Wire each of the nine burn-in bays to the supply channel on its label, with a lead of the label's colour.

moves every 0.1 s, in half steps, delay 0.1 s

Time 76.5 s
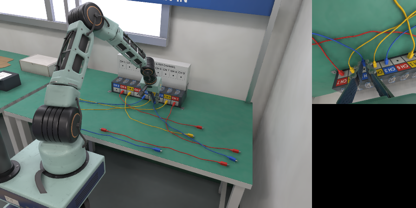C530 R509659530517587546406500535011e444542455

R509500500
R519500503
R518500505
R508500509502500499500
R504498514
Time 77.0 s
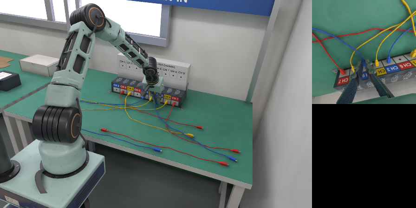C530 R512659531517587546406500535011e446543456

R505500517
R507500521
R508500523
R509498526
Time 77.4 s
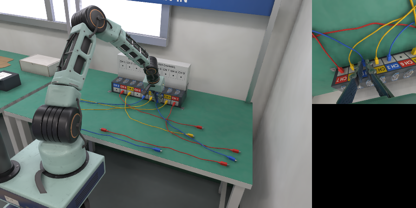C530 R513659535517587546406500535011e446546459

R510498528
R508498523
R509498520
R505498511
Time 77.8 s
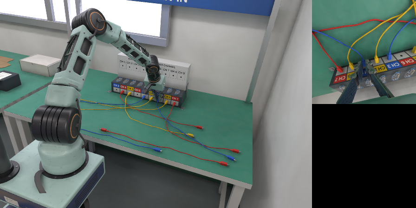C530 R513659536517588545406500535011e445547460

R501498502
R499498498
R499498498
R499496498
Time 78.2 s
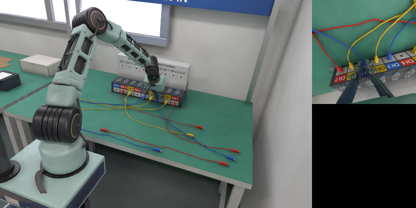C530 R513660536517587546406500535011e446546459

hold
hold
R499496498500500500515
hold
hold
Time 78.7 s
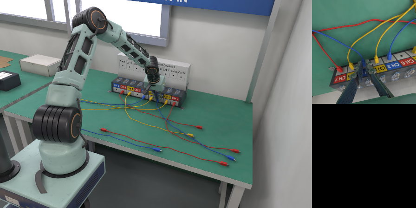C530 R513659536518587546406500535013e446546458

hold
R500502500
hold
R500494496
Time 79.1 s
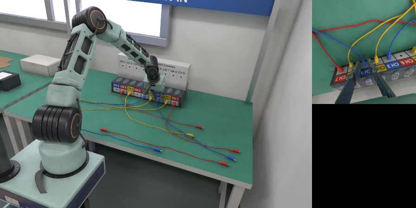C530 R513659535518587546406500535026e446546458

R497482493500496500500
R490470482500490500500e496476480
R482462469500482500500e498464466
R468466457500472500500e504456455
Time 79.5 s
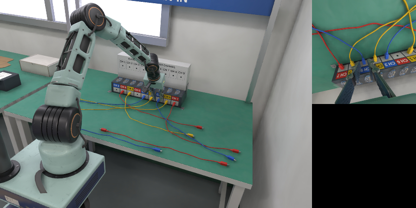C530 R511653532514587548404500528026e445540454

R458476448500466500500
R450484445500464500500
R449486443500462500500
R449486443498460501500
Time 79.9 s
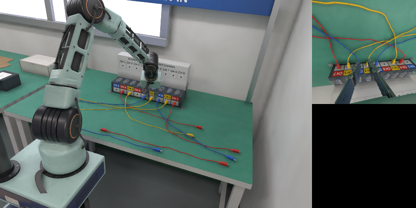C530 R501649520501586550400501501026e448531442

R452488444498462501500
R450492445498462501500
R449496443498462501500
R450502445498462501500e499486477
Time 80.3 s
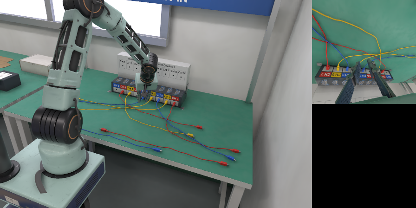C530 R490647508487587548404501473026e449525433

R449508443498462501500e499490483
R449510443498462501500
R449510443500462500500
R450508445500462500500
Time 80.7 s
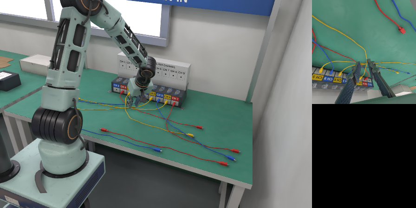C530 R479648495474587543415501447026e449523429

R448510444498462501500
R448510446498462501500
R448510446498462501500
R450510445498462501500
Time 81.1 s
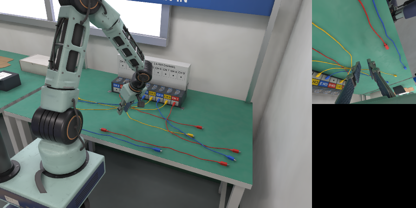C530 R467650483463587533434501425026e449521425

R448510444498462501500
R449508448498462501500
R453508453500466500500
R461508460500472500500
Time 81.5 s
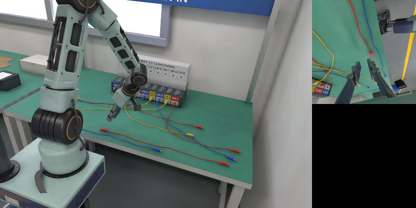C530 R456652472456587522457501410026e448520422

R476504475498482501500
R487502486498490501500
hold
R499500498500498500500
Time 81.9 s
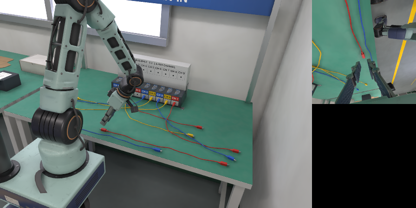C530 R453653468454587518465500406026e447520422

hold
hold
R500508500
R498516501e500508520
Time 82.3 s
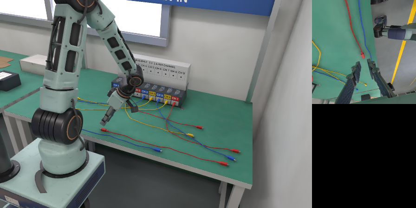C530 R453653468454587517465500406026e448520422

R496528502500498500500e502514530
R494536502
R496536502
R497530499
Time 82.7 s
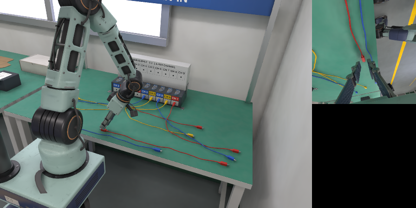C530 R452660469453587517466500406026e449523429

R499524498500498500500
R500518500
R501508502500500500500
hold
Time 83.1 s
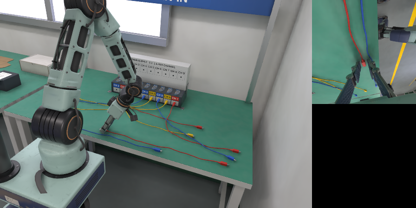C530 R452664468453587516467500406026e451526433

R500500500
R500500500500500500474
hold
hold
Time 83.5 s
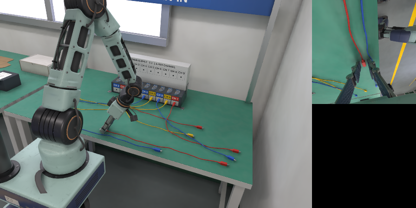C530 R452664468453587516467500406019e451526433

hold
hold
hold
hold
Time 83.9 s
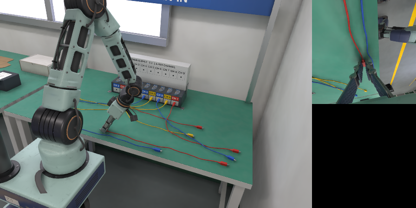C530 R452664468453587516467500406011e451526433

hold
R502490499500504500500
R506478498500510500500
R509460496500518500500
R513446499500524500500
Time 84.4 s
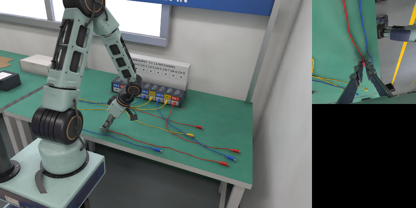C530 R453661468454587519462500407011e449522427

R516450517500530500500
R519464540501534502500
R520474557501534502500
R518480562500536500500
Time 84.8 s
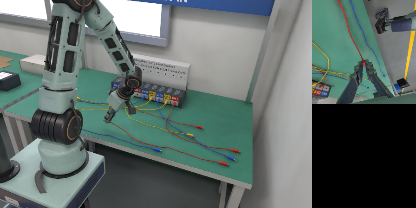C530 R456651474459587529441500419011e446519419

R517482565500536500500
R519482564500536500500
R520484566502536499500
R517488565502536499500
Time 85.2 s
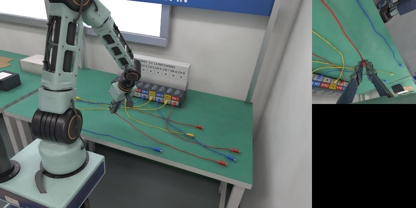C530 R461647488469587538422500437011e444519419

R517492565503536501500
R518498566501538502500e486508523
R517506565500536500500e485510531
R518510566502536499500e486512534
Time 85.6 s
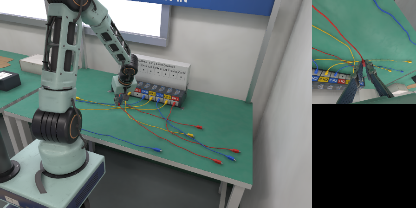C530 R464646502480587546408499461011e442520424

R518512566502536499500
R518512566500536500500
R519512568500538500500
R518514566502536499500
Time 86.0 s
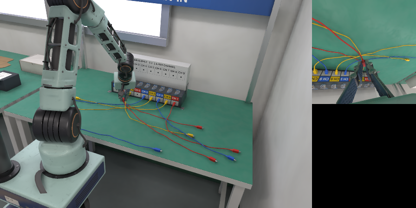C530 R468649516493587549401499487011e438525434

R517514565502536499500
R517514565502534499500
R515516561500532500500
R516520552500528500500
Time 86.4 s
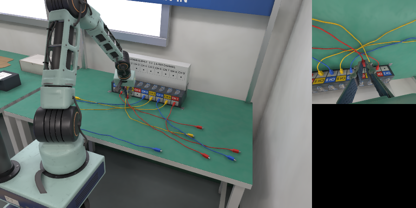C530 R472653531507587549401500513011e432532444

R515524546502526499500
R516528541502522499500
R512522532500516500500
R509514520500512500500
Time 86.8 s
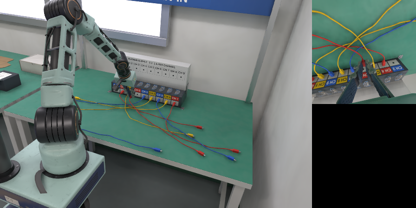C530 R476658540515587547405500531011e426540454

R504506509
R502504504500502500500
hold
hold
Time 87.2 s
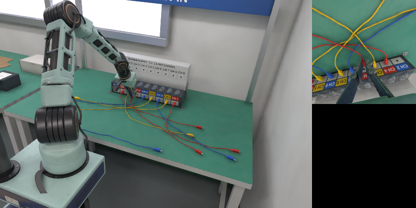C530 R477659542517587546406500535011e425542455

hold
R511500500e497504503
R520500500e502506506
R515500504e505506507
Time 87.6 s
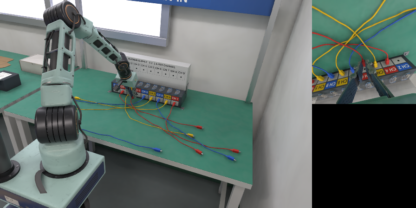C530 R479660542517587546406500535011e425543456

R508498509e502506506
R504500514e499508507
R505500517e498512510
R507500521e498514512
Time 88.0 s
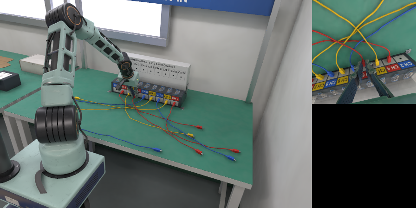C530 R480660545517587546406500535011e425545458

R508500523e499516513
R509500526502502499500e502516514
R513500529
R512500528
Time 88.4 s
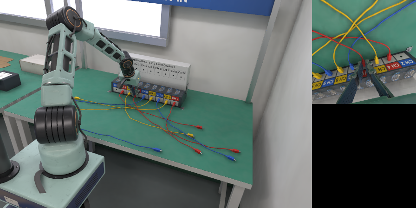C530 R481659548517588544406500535011e424548460

R508500518
R504500509
R502500499
R500500496
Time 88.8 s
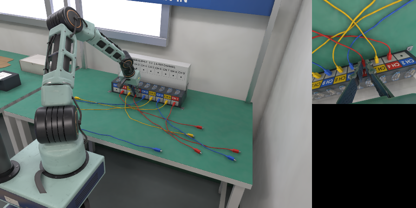C530 R481660548517587546406500535011e425547459

R500498496
R500498496
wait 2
R500498496500500500515
hold
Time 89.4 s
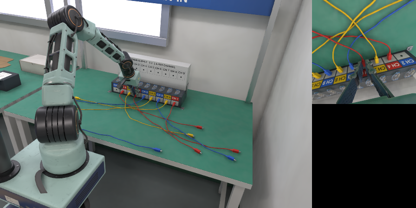C530 R481660548517587546406500535011e425546459

hold
hold
hold
hold
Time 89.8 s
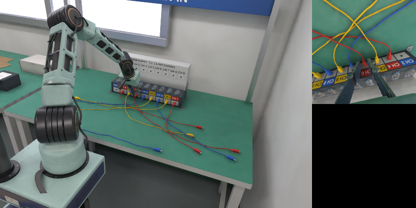C530 R481659547517587547406500535026e425546459

R498494496
R497482493500496500500
R488470483500490500500
R475462472500482500500
